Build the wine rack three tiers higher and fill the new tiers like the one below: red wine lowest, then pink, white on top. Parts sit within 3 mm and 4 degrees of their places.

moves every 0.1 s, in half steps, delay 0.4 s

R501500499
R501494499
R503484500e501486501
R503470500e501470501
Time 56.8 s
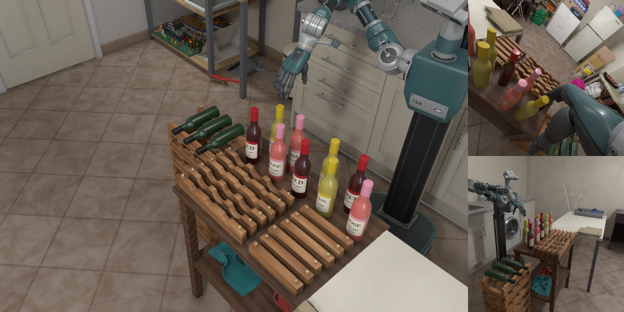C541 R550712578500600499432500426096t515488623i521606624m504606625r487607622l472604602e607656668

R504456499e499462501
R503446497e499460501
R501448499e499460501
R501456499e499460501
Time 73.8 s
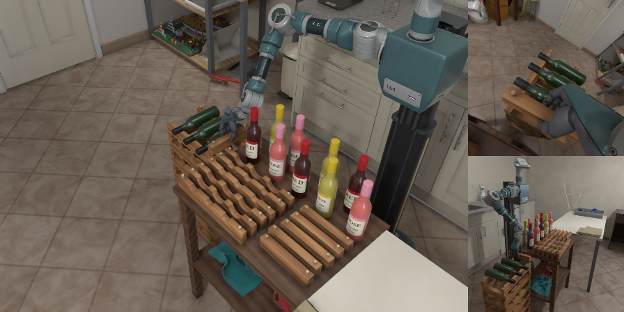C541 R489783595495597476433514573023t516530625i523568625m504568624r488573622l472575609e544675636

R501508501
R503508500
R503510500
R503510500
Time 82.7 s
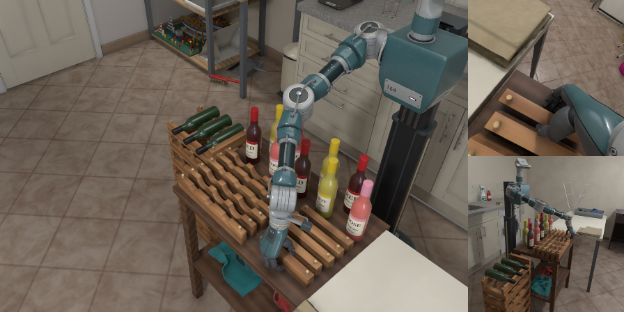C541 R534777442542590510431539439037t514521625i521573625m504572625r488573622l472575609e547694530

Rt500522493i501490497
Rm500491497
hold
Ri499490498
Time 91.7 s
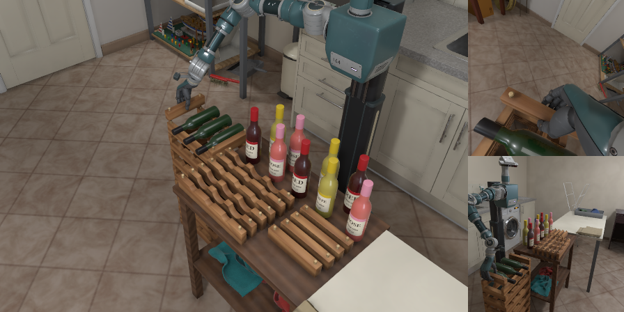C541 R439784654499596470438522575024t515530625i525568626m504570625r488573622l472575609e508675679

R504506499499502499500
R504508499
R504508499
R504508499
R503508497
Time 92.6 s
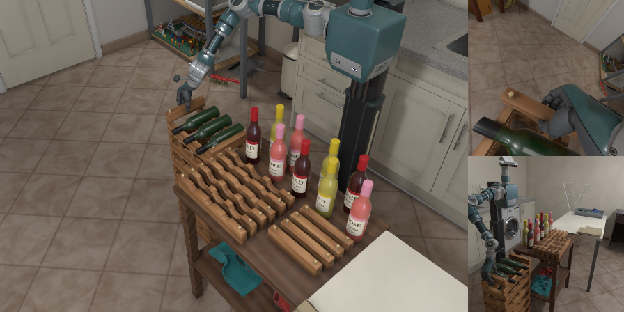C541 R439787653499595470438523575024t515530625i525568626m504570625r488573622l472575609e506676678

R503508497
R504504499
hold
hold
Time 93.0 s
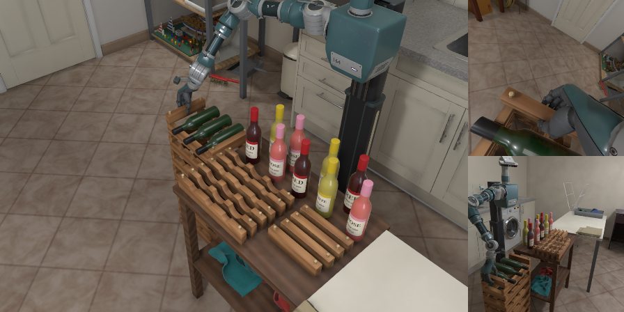C541 R439790653499595470439523575024t515530625i525568626m504570625r488573622l472575609e505677676

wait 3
R503498500t501511497i499495499m500495498
Rt500499500i500499500m500499500
Ri500501500m500501500r500501500l500501500
R504498499t500499500i500502500m500501500r500502500l500502500
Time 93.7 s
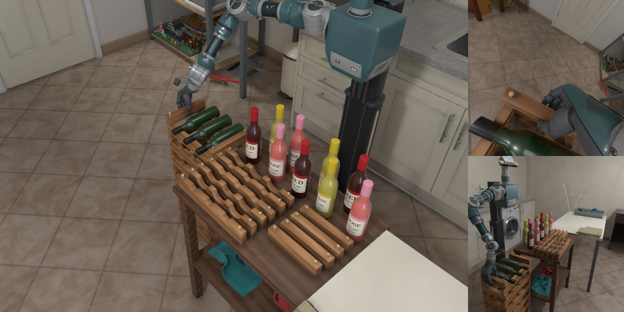C541 R439791653499595470438523575024t515530625i525568626m504570625r488573622l472575609e505677675

Rt500499500i500502500m500502500r500503500l500503500
Rt500498500i500503500m500503500r500504500l500504500
Rt500491500i499506500m500506500r500506500l500506500
Ri498504500r500503500l500503500
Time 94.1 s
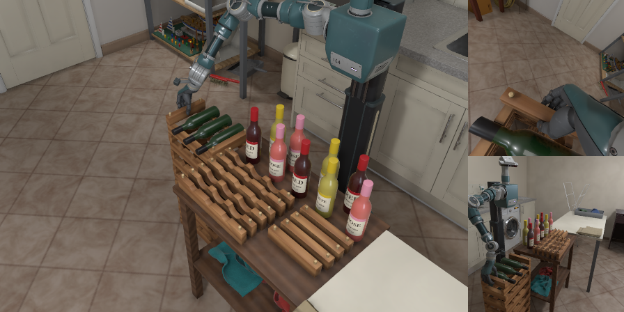C541 R439791653499595470438523575027t515528625i525570626m504571626r488574622l472576609e505677675

Ri497501500m500501500r500499500l500499500
Ri498498500m500498500r500497500l500497500
Rm500496500r500496500l500496500
Ri499499500r500496500l500497500
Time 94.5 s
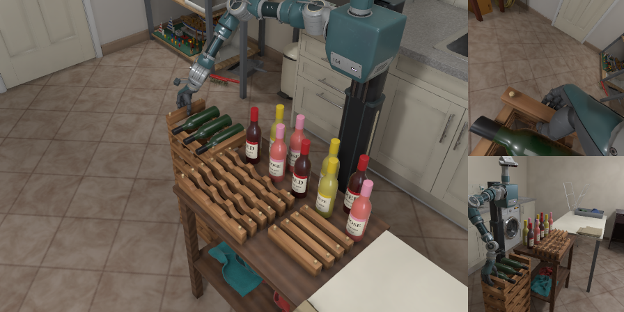C541 R439791653499595470438523575038t515523625i524575626m504576626r488579622l472581609e505677675

hold
Rr500499500
hold
R503490500
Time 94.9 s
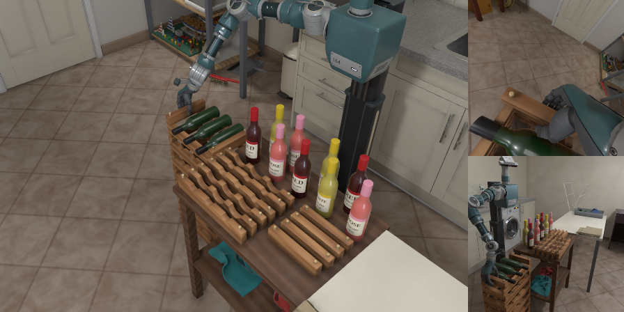C541 R439791653499595470438523575040t515519625i522574626m504575626r488576622l472578609e505677675

R504476499
R504466499
R504462499
R504458493500498500500
R504454482501494499500
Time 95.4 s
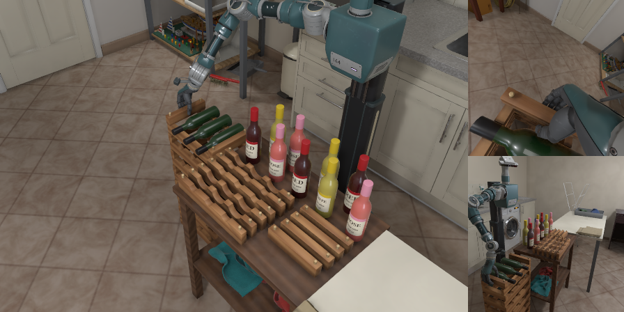C541 R439790653499595470438523575040t515519625i521574626m504574626r488574622l472577609e505677676

R508452460501488499500
R515452433503480500500
R521458414503474500500
R522464401504470499500
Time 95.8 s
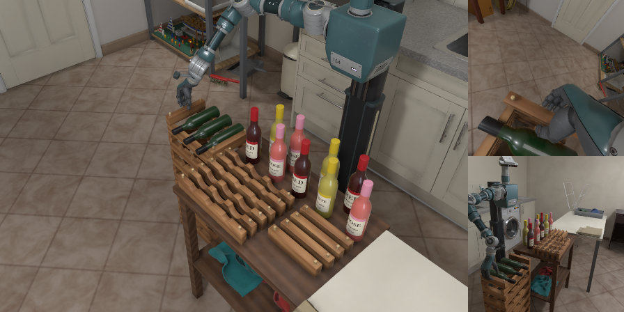C541 R439781652500595470438523575040t515519625i521574626m504574626r488575622l472577609e508674680

R525472395504468499500
R525476392503468500500
R525480392504468501500e469500460
R527484394504470501500e466500452
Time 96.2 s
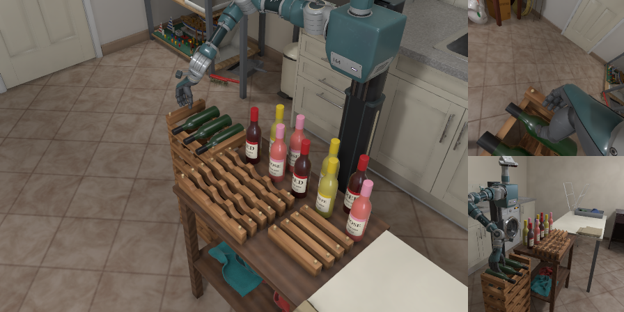C541 R442772638504596473427522565040t515519625i521574626m504574626r488575622l472577609e510672682

R528484392504470501500e466500449
R528486392503468500500
R525484392503468500500
R527486394504470501500
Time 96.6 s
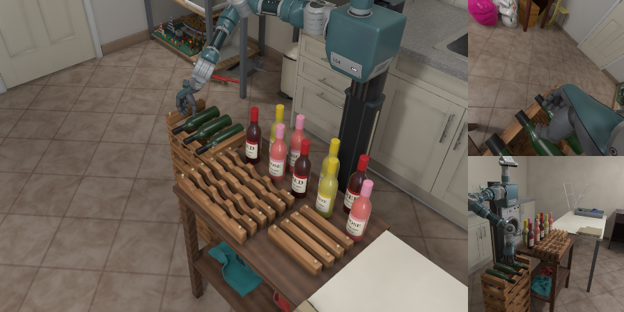C541 R447767615510597478413520546040t515519625i521574626m504574626r488575622l472577609e504673675

R528486392504470501500
R528486392503468503500e472498427
R527484394503468503500
R527484394503470503500
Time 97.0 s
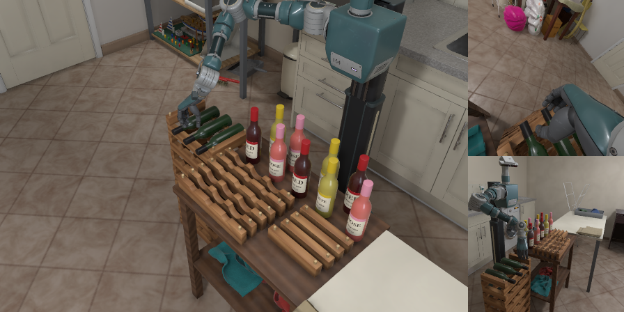C541 R453764592514598484405518525040t515519625i521574626m504574626r488575622l472577609e497673664

R528486392503470503500
R528486392503468503500e487500419
R528484392503468503500e490492414
R528484392503470503500
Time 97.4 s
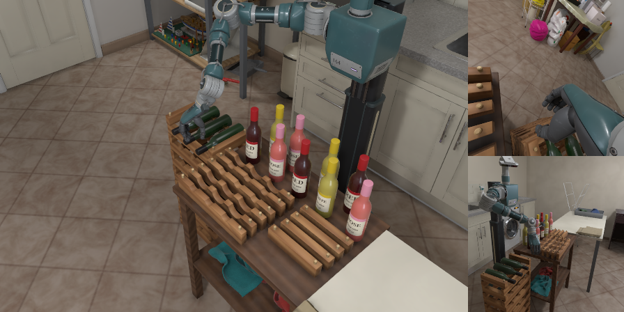C541 R458761568516598490401516503040t515519625i521574626m504574626r488575622l472577609e491673648

R529486394503470503500
R528486395501470504500
R528488395501468504500e510504414
R528490392501468504500e515502411
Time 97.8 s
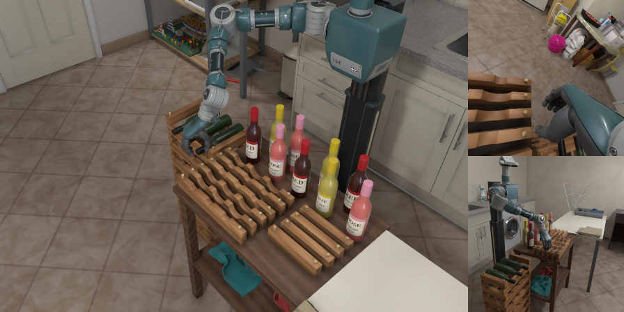C541 R464759545515599497403515480040t515519625i521574626m504574626r488575622l472577609e488673630

R528494392501470504500e521508411
R529500394501470504500e528512409
R527508402500470506500
R524522414499474504500
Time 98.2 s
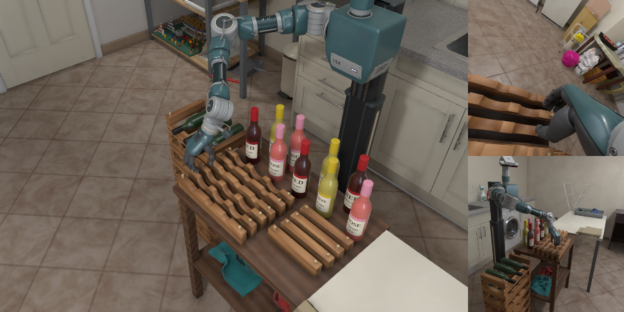C541 R469756522513599502410513458040t515519625i521574626m504574626r488575622l472577609e489673612

R520534441500482503500
R511538472
R504530493499498501500
R501516501
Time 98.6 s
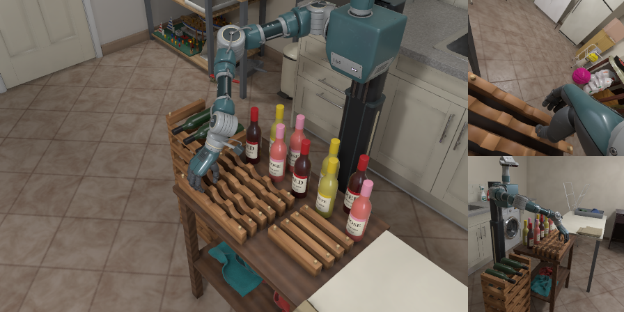C541 R474757500509599506421511439040t515519625i521574626m504574626r488575622l472577609e494675593

hold
hold
hold
hold
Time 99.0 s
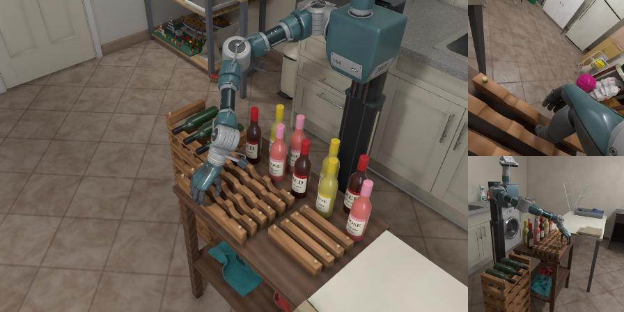C541 R476764494508599506425511435040t515519625i521574626m504574626r488575622l472577609e499682585

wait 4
R501504501t501504499i500497499m500498499r500497500l501496500
R503510503t501510498i500494499m500497499
R504514501501500501500t501504499i500498499m500499499l500497500
R504518499t501508499i500496500m500498500
R504526499t500499500i500500501m501500500
R503532500t500505499i500497500m500498500
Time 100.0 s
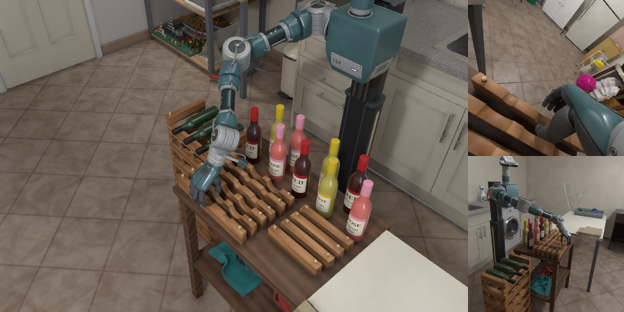C541 R476765494508599506425510435038t515520625i521573626m504573626r488574622l472576609e499682585

R501528501t499495501i500502500m500500501
R501520501
R504514501t499495501e506506492
R506508500
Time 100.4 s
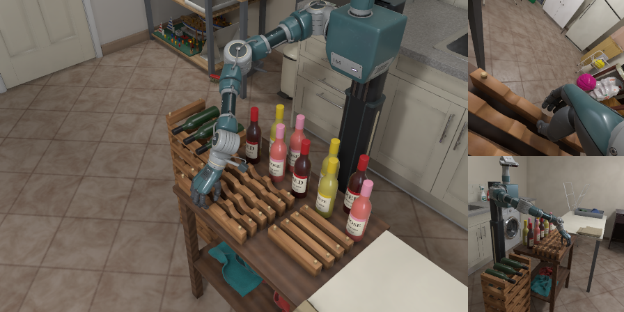C541 R476769494508599507425510435027t516528623i521569625m504571625r488572622l472573609e500685584

R503500500t500499500
hold
hold
hold
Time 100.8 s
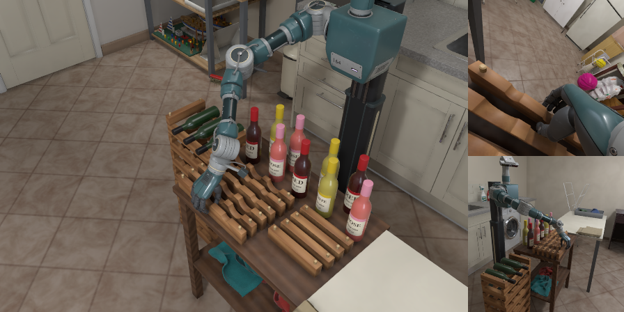C541 R476775495508599507425510435032t515524624i521570625m504571626r488572622l472573609e502688583

hold
Rt501509501i501495501m500495501
Rt502518497i501490498m500490497
Rt502519496i501490497m500490496
Rt503522493i500490497m500490496
Rt502521493i500490497m501491496
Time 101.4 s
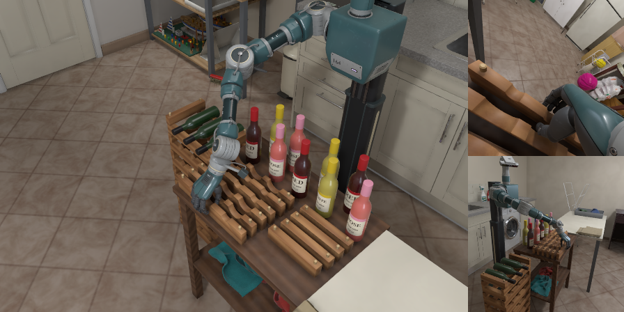C541 R476775494508599507425510435033t515523624i521571625m504571626r488572622l472573609e502688582

hold
R503498500m501490496
hold
hold
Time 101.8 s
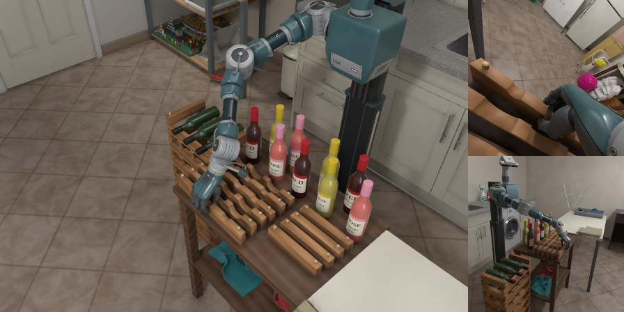C541 R476775495508599507425510435017t516532624i522565624m504565624r488572622l472573609e502688582

R503476500
R501450501
R497422506
R494406517e473446530
R492402537e468440550
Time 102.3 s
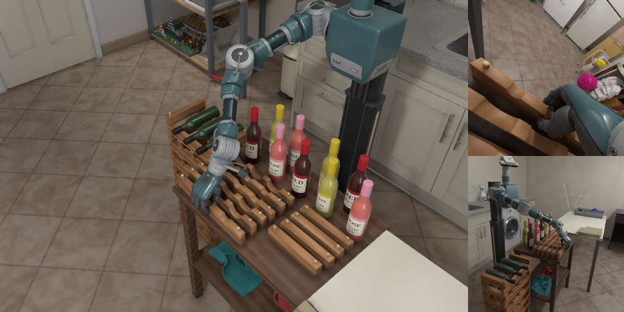C541 R476775494508599507425510435017t516533624i523565625m504565624r488572622l472573609e502688582

R487414558499500499500e465444567
R482434578497500500500e466452585
R479456595497502500500e469466596
R479476603
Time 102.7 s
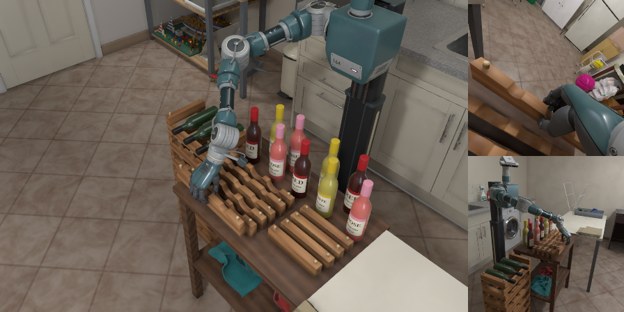C541 R475761496507600507425510435017t516533624i523565625m504565625r488572622l472573609e497679587

R482492606499500499500
R480496605497500500500
R482506606e496500600
R480510605499500499500e502500598
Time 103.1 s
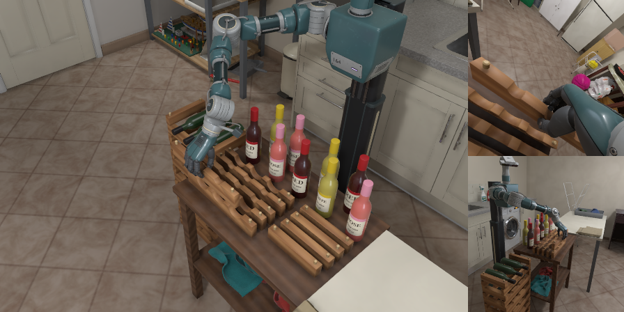C541 R471746512507600504424508435017t516533624i523565625m504565625r488572622l472573609e490668605

R480508605e509500596
R482510606500500500500e514502596
R482508606e520502593
R482510603500500503500e527502589
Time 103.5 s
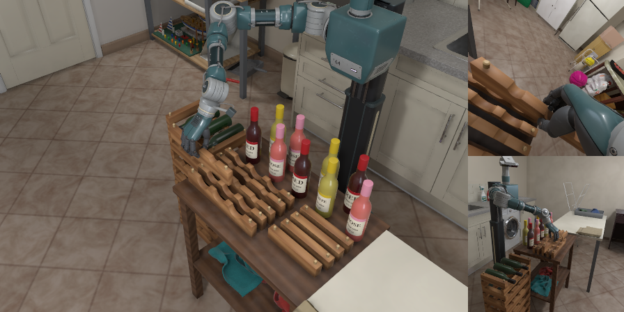C541 R466746535507600503424507435017t516533624i523565625m504565625r488572622l472573609e488668629

R482510603e531504585
R480514605501498501500e534502582
R480514605e538504575
R482516603501498501500e540504571
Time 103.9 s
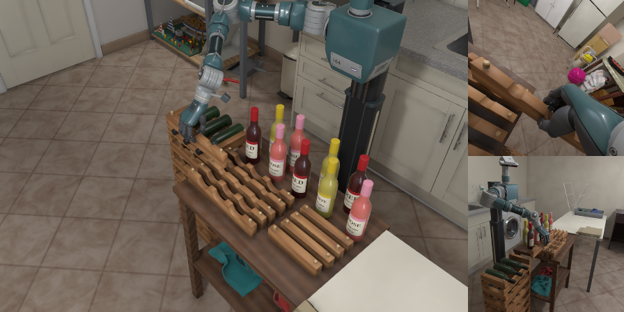C541 R461748558508600502424507435017t516533624i523565625m504565625r488572622l472573609e491668650

R482522603503498503500
R480530599503498503500
R483540593
R486550576501498501500
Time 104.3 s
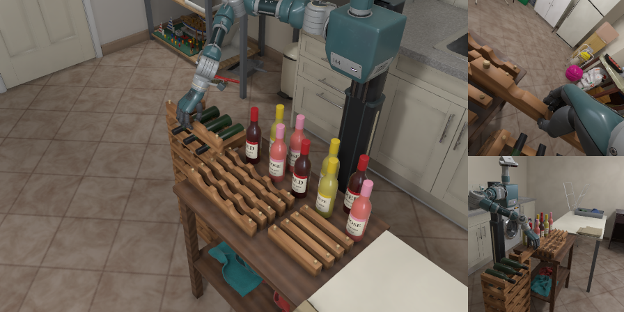C541 R456751581506600502425506435017t516533624i523565625m504565625r488572622l472573609e499668668

R489556554
R494552528
R499542510
R503522500
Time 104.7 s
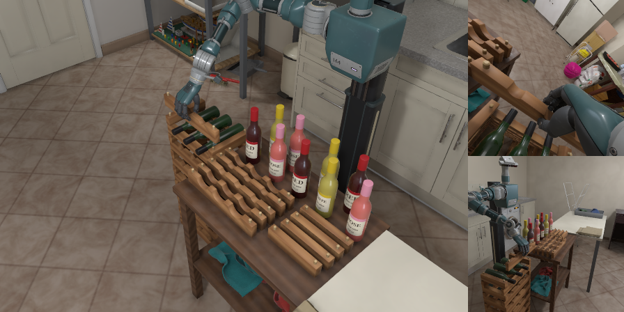C541 R452759602505600503425506434017t516533624i523565625m504565624r488572622l472573609e507670679

hold
hold
hold
hold
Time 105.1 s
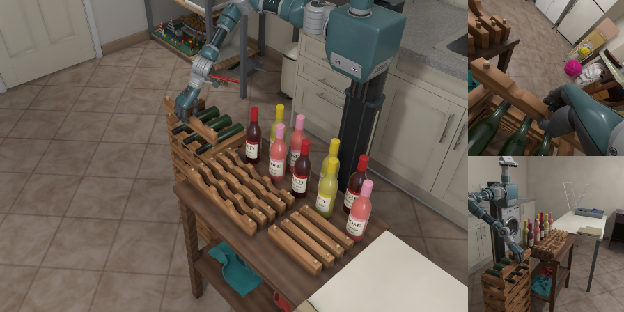C541 R450770610504600503426506433017t517533624i523565625m504565624r488572622l472573609e507672678

hold
hold
hold
R503496497
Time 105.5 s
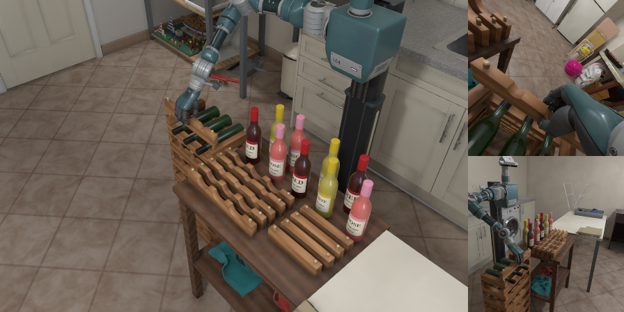C541 R450771610504600503426505433017t517533624i523565625m504565624r488572622l472573609e506672678

hold
hold
hold
R504500499
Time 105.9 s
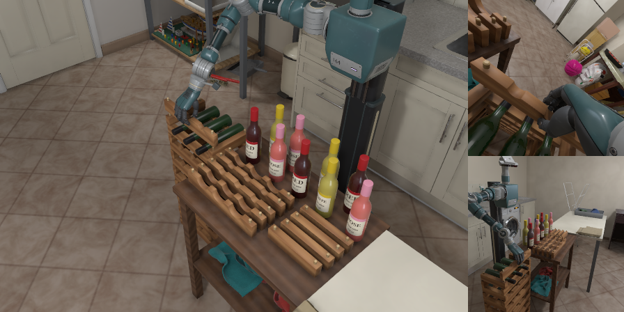C541 R450771610504600504426506433017t517533624i523565625m504565624r488572622l472573609e506672678

R504504499500500503500
R506508497
R506510497501500501500
R504508499
R503508500
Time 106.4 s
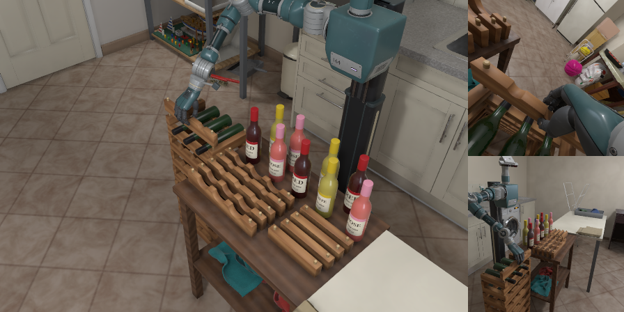C541 R450771610504600503426505433017t517533624i523565625m504565624r488572622l472573609e506672678

R503508500
R503510500
R504510499
R504508499
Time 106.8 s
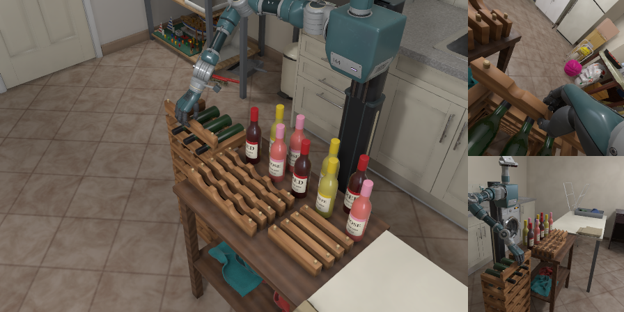C541 R450773610503600504426505433017t517533624i523565625m504565624r488572622l472573609e505673677

R504506499
R503504500
hold
hold
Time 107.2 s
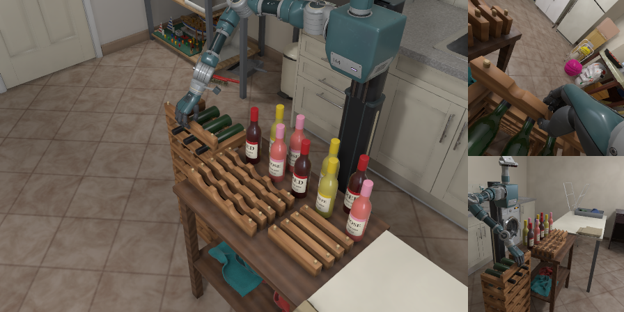C541 R450776610503600504426505433017t516533624i523565625m504565625r488572622l472573609e505674675

R504498499
hold
hold
Rt501513496i499493498m500494498
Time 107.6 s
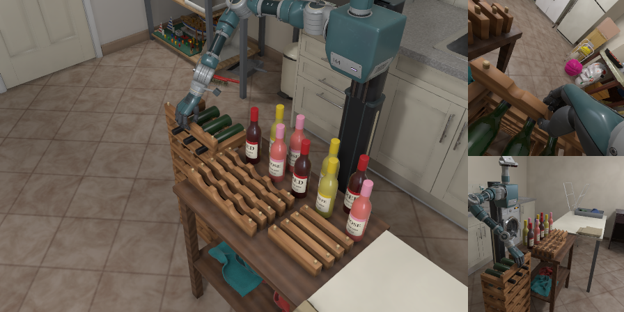C541 R450777610503600504426505433017t517533624i523565625m504565625r488572622l472573609e504674675

Rt500503499i500498499m500498499
Rt500499500i500501500m500501500r500501500l500501500
Rt500499500i500501500m500501500r500502500l500502500
Rt500499500i500502500m500502500r500503500l500503500
Rt500498500i500503500m500503500r500503500l500503500
Rt500493500i500505500m500505500r500504500l500504500
Rt499493500i499504500m500503500r500501500l500502500
Ri498501501r500499500l500499500
R504494499r500496500l500497500
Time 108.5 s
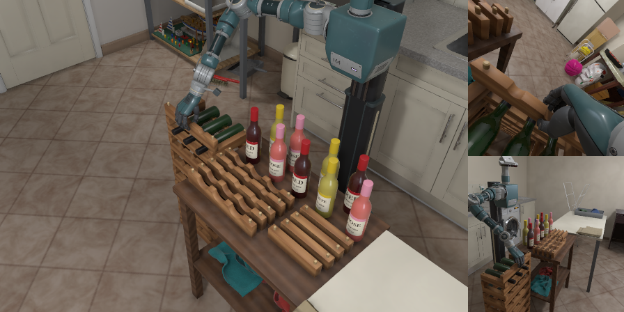C541 R450777610503600504426505433022t516530624i523567625m504567625r488574622l472575609e504674675

R504480499r500496500l500496500
R503466497
R504460499
R504456499500496500500
